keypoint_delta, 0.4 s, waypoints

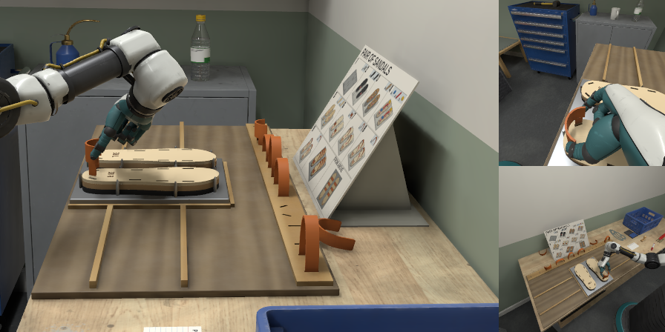R -270 419 1493, -56 83 -3, -5 0 100, 35, tips 15 13 124, 15 82 125, 6 45 62, -10 43 56, -22 41 51. Base. Camera 525, 1 29 96, 100 -3 0

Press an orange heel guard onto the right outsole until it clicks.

R500503500498500516500500485t502523496i502476496m500500500r500499500l500500500 B500500500
